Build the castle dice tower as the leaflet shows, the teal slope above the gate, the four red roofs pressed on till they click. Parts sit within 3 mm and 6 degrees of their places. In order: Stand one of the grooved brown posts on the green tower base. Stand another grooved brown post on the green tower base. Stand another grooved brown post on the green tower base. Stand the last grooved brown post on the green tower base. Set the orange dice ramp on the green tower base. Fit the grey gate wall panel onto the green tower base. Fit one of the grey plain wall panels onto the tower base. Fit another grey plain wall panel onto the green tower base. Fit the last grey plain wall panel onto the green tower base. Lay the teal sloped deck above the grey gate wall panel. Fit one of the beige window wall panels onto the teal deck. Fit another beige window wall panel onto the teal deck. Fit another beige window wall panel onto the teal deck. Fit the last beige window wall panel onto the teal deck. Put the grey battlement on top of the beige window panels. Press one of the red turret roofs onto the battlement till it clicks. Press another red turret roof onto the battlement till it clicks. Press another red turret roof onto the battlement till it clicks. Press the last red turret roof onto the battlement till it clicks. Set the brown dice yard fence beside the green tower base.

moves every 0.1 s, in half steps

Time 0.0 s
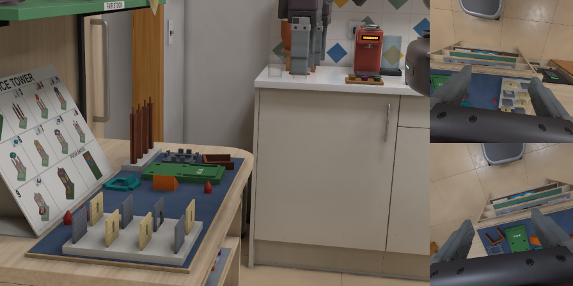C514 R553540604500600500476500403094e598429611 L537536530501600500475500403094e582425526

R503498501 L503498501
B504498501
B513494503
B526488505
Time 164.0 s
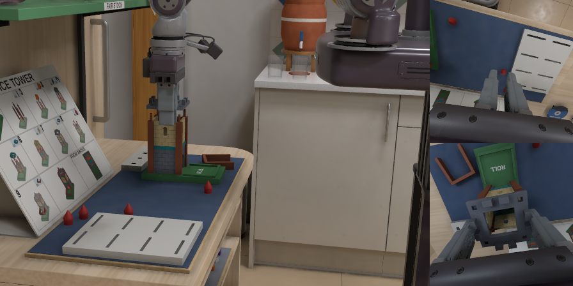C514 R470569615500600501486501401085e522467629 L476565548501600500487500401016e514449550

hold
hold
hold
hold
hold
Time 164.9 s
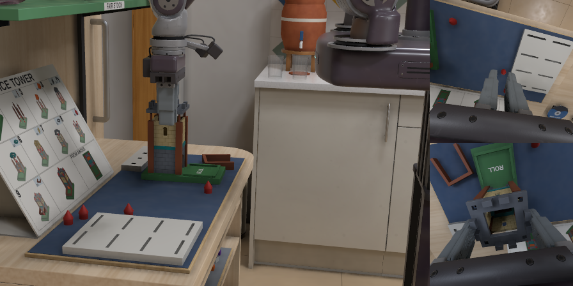C514 R470571615500600501486501401085e522469629 L476565548501600500487500401016e514449550

R503510501
R503508501
R503508501
R501510502
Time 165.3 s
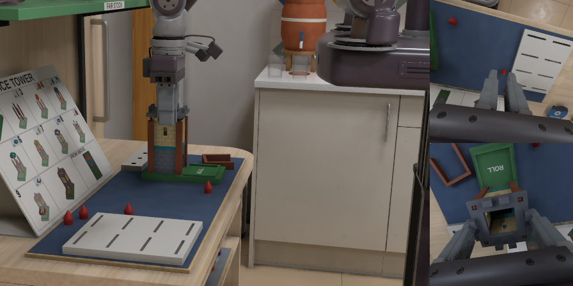C514 R470573615500600501485501401085e521470629 L476565548501600500487500401016e514449550

R501510502
R503510501
R504506502
hold
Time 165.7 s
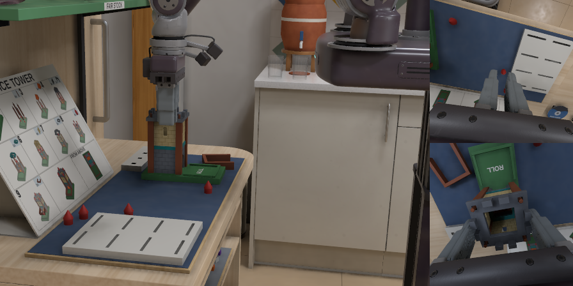C514 R470575615500600501485501401085e520472628 L476565548501600500487500401016e514449550

hold
R503498501
hold
R501498502500500500510
hold
R503498501
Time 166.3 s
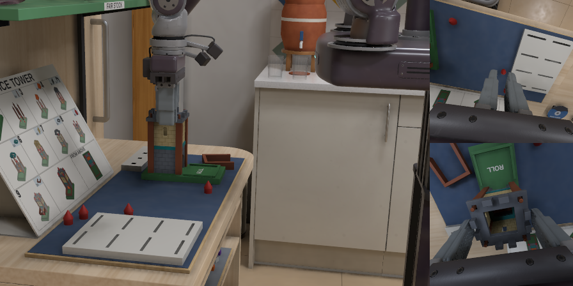C514 R470575615500600501485501401094e520472628 L476565548501600500487500401016e514449550

hold
hold
hold
R502480503 L509510516500506500500
R502464503 L516524532500510500500
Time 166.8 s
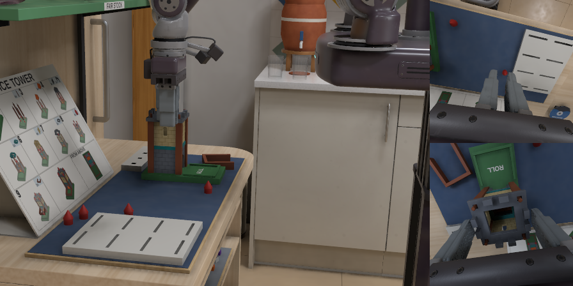C514 R470573615500600501485501401094e521471628 L477567550501600500484500401016e514449551

R507460508 L528542551500516500500
R514470515 L535554568500520500523
R520482535 L539564579501524502500
R528490556 L542568584501524502500
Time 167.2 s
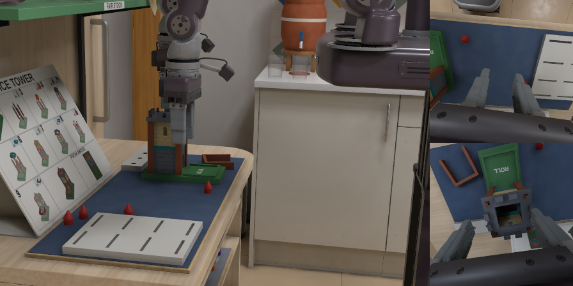C514 R473568619500600501486501401094e523465631 L484579563501600500470500405039e510455559

R536492578 L543570586500526500500
R545492597 L542570584502526499500
R550492605500500500500 L542568580503524501500
R550492605 L537564571501522502500
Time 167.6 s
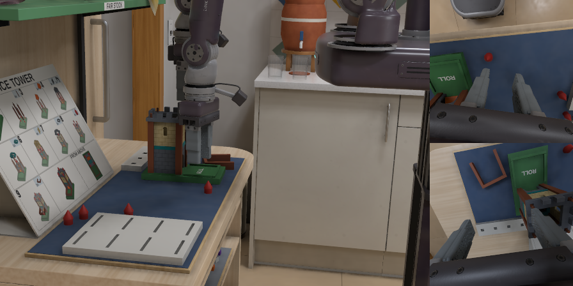C514 R481567639500600500486500401094e528459641 L492594580501600499454500411039e508467573

R550492605 L526554549501516502500
R548492606 L514542529
R548494606 L506522510
R549492604e531490556 Le498508504
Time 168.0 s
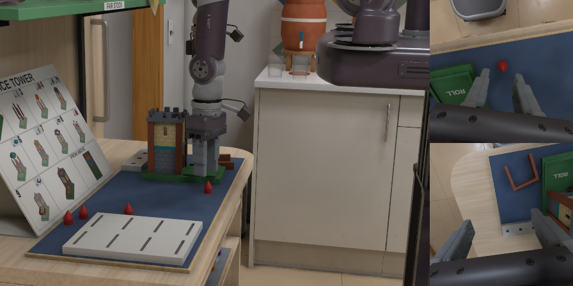C514 R491565661500600500486499401094e533454653 L495601585501600500450500414039e507475580

R547492600
R544492592 L502498499500502500500
R532494571
R523496547
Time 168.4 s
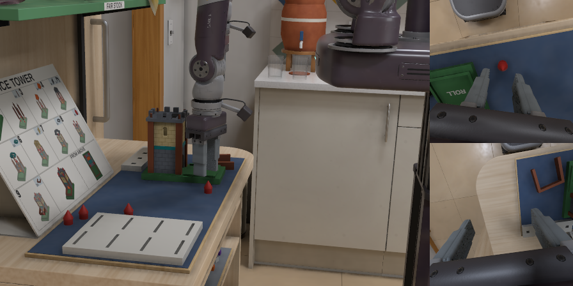C514 R498565677500600500486499401094e539452663 L495601585501600500449500414039e507475580

R511496523
hold
L503498498
R502498499
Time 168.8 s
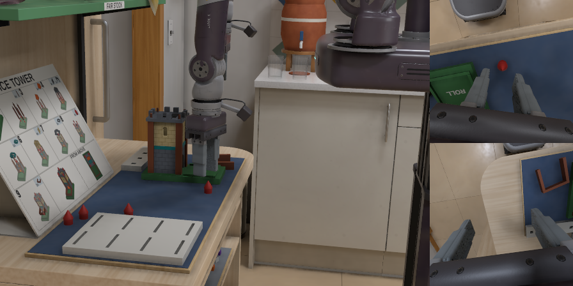C514 R500564680500600500486500401094e540452664 L495601585501600500449500414039e507475580

L502500499
L502510499
L502522499
L502534499
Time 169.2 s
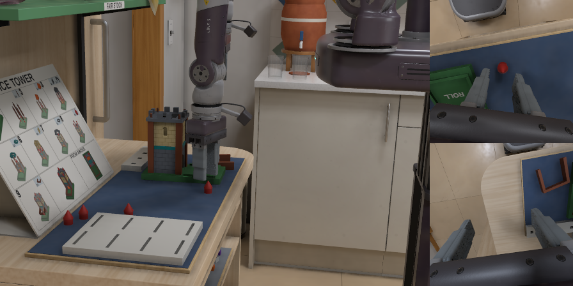C514 R500564680500600500486500401094e540452664 L495604585501600500449500414039e506477580

L501538497
L502534496
L502524499501498502500
hold
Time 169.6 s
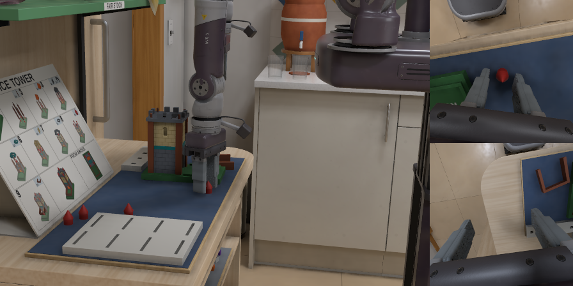C514 R500564680500600500486500401094e540452664 L495611585501600500449500414039e504484581

L502502499
hold
L502498499500500500461
hold
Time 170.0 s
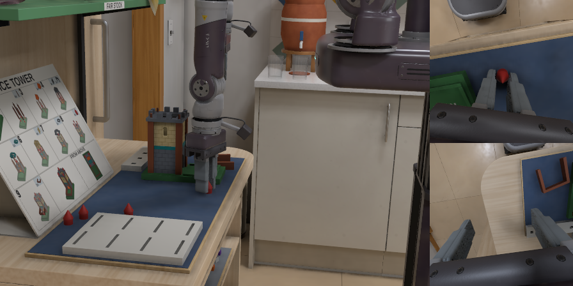C514 R500564680500600500486500401094e540452664 L495611585501600500450500414018e504484581

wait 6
L501500497
hold
hold
hold
L502482499
